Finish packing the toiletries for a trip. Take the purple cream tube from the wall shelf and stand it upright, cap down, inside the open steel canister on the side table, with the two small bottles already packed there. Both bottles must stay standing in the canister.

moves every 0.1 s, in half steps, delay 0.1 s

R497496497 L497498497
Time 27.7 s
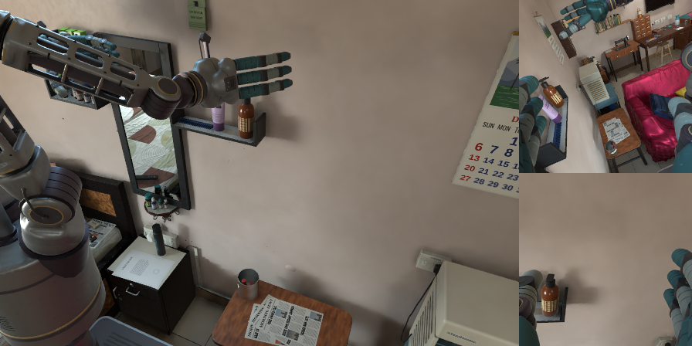C536 R493597510556511582582478447202t500381732i537616735m500616735r463616735e346542411 L348618561582525449443531424202t500620732i537383734m500383734r463383734e239549511

R500500506497494503500t500506500i500494500m500494500r500494500
R501504518494486506500t500511500i500489500m500489500r500489500
R504510533488478508500t500511500i500489500m500489500r500489500 L500496497
R505514545484472510500t500509499i500489499m500489499r500489499
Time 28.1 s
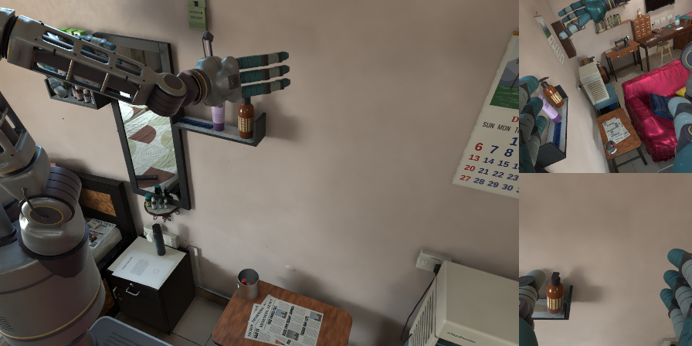C536 R493598515548517586587478456187t500391732i537606735m500606735r463606735e352541411 L347618561582524449443531424202t500620732i537383734m500383734r463383734e239549511

R503516552480470511500t500507499i500489499m500489499r500489499
R500520555480470511500t500506500i500489500m500489500r500489500
R493522559477472511500t500507500i500488500m500488500r500488500
R489524566476476509500t500508500i500487500m500487500r500487500
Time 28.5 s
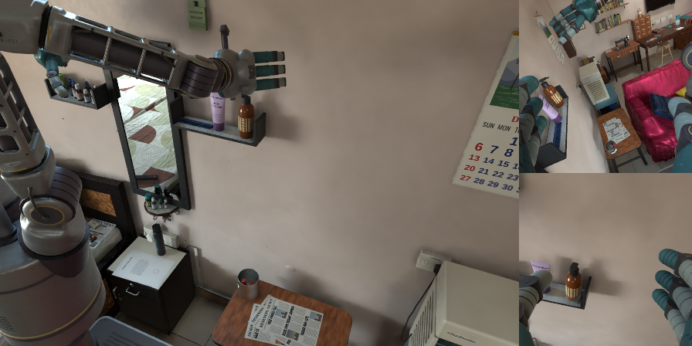C536 R493604527526534590596481479165t500399732i537592735m500592735r463592735e369541414 L348618561582525449443531424202t500620732i537383734m500383734r463383734e239549511

R483524572473480509500t500508500i500488500m500488500r500488500
R476528576470482509500t500509499i500488500m500488500r500488500
R464532578467488509500t500509499i500487500m500487500r500487500
R456534581466494508500t500509500i500488500m500488500r500488500e535502530
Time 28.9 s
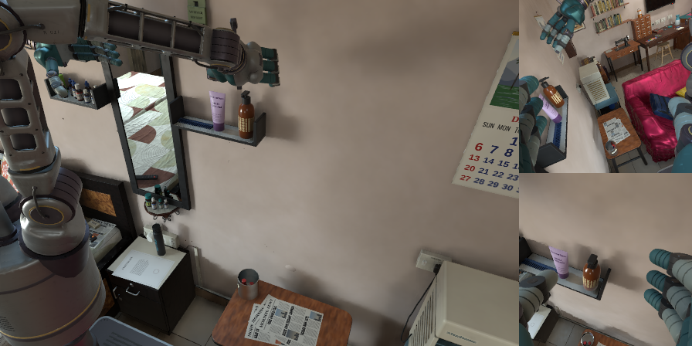C536 R488611543511555583599486496139t500409732i537577734m500577734r463577734e382541419 L348618561582525449443531424202t500620732i537383734m500383734r463383734e239549511

R449534577464502506500t500510500i500488500m500488500r500488500
R443534571466510505500t500511500i500488500m500488500r500488500
R438530565467516506500t500512500i500495500m500495500r500495500
R437528555470520506500t500512500i500495500m500495500r500495500
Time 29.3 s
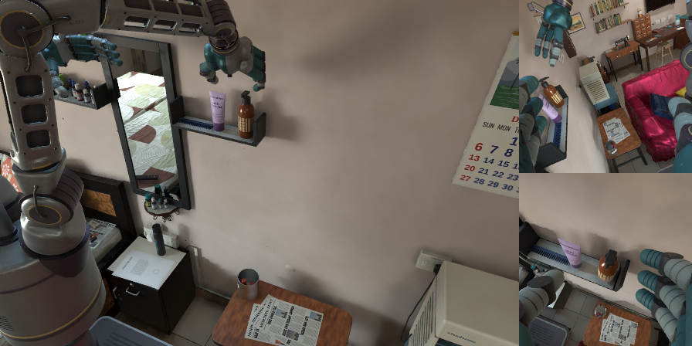C536 R477620558510575566599492494115t500420732i537563734m500563734r463563734e387542425 L348618561582525449443531424202t500620732i537383734m500383734r463383734e239549511

R440524547474524508500t500512500i500497500m500497500r500497500
R443524538477524508500t500511500
R446522533480526508500t500501500i500499500m500499500r500499500
R450520529481526509500t500505500i500495500m500495500r500495500
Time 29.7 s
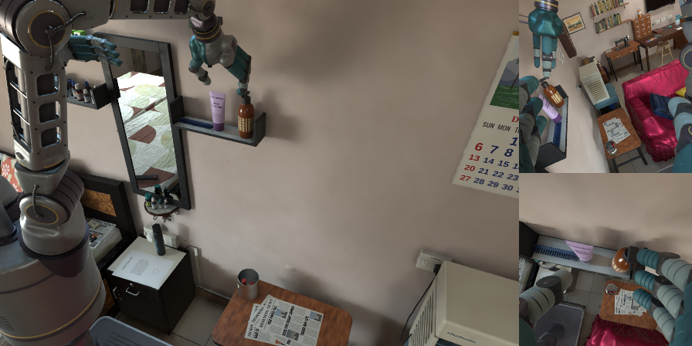C536 R466626567515586549597496477101t500432732i537561734m500561734r463561734e394543429 L348618561582525449443531424202t500620732i537383734m500383734r463383734e239549511

R451518527484524510500i500499500m500499500r500499500
R451518524487522507500t500505500
R451520522491516505500t500501500i500501500m500501500r500501500e579534516
R457514516497508503500t500508499i500496500m500496500r500496500e551522512
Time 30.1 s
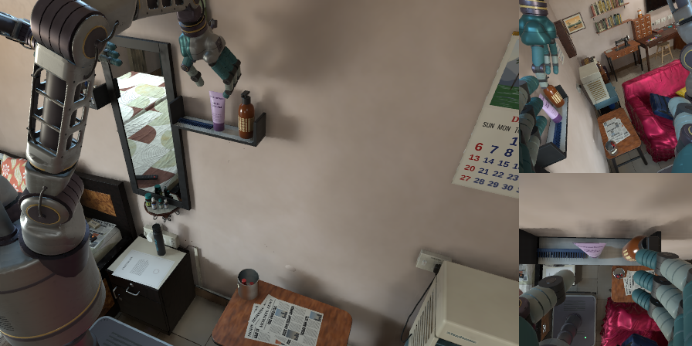C536 R456630572518591537592498461096t500435732i537559734m500559734r463559734e411549431 L348618561582525449443531424202t500620732i537383734m500383734r463383734e239549511

R470508506t500501500i500501500m500501500r500501500e525512506
R483502500t500502500i500501500m500501500r500501500e511504503
Re511506503
R500496497
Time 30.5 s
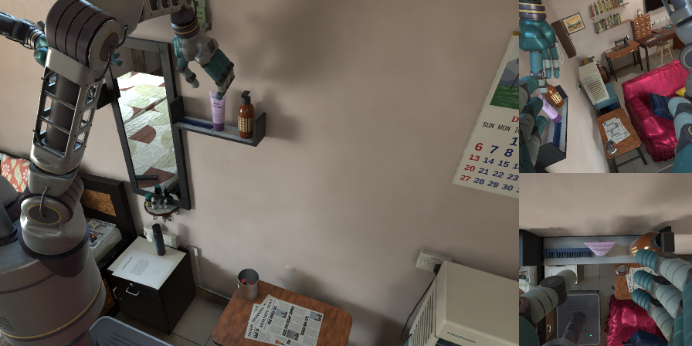C536 R452632573518591537592498460093t500438732i537559734m500559734r463559734e413550432 L347617561582525449443531424202t500620732i537383734m500383734r463383734e239549511

hold
hold
hold
R496494493
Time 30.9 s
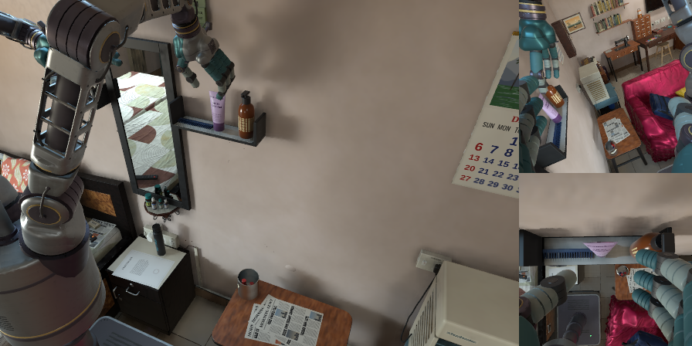C536 R452632574518591537592498461093t500438732i537559734m500559734r463559734e413550432 L348618561582525449443531424202t500620732i537383734m500383734r463383734e239549511

hold
hold
hold
hold
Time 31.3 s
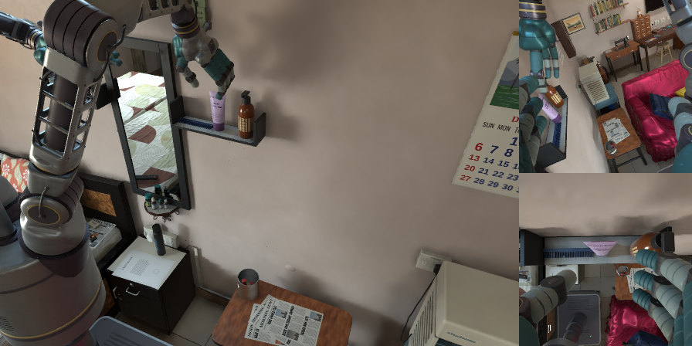C536 R452631573518591537592498461093t500438732i537559734m500559734r463559734e412550431 L348617561582525448443531424202t500620732i537383734m500383734r463383734e239549511

R500508506
R502520517
R506536533499500501500
R510546545
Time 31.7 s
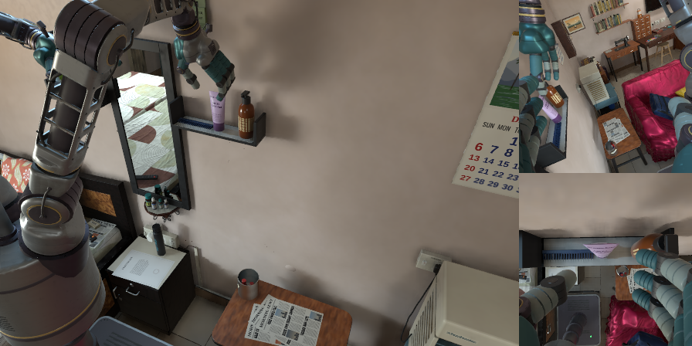C536 R452636577517592536592498461093t500438732i537559734m500559734r463559734e420554435 L347617561582525449443531424202t500620732i537383734m500383734r463383734e239549511

R513554548500498500500
R515550547
R511538534
R507526524
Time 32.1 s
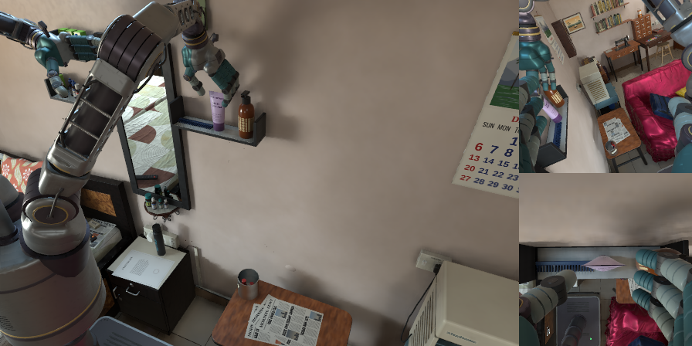C536 R456647587516592535592498461093t500438732i537559734m500559734r463559734e432562444 L348618561582525449443531424202t500620732i537383734m500383734r463383734e239549511

R505516514
R504510510
hold
hold
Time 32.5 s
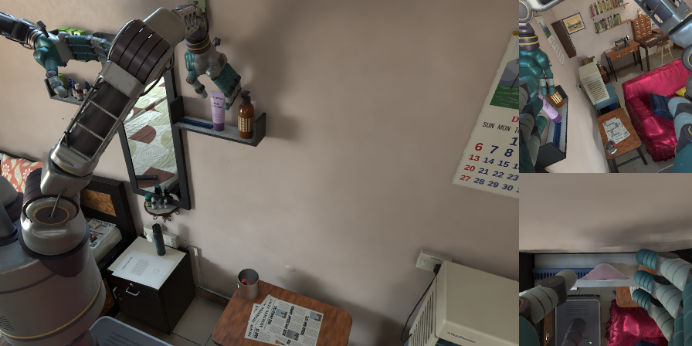C536 R457650590517592536592498461093t500438732i537559734m500559734r463559734e435564447 L348617561582525449443531424202t500620732i537383734m500383734r463383734e238549510

hold
R497496497t500503500i500497500m500497500r500497500
Rt500508500i500492500m500492500r500492500
Rt500512500i500488500m500488500r500488500
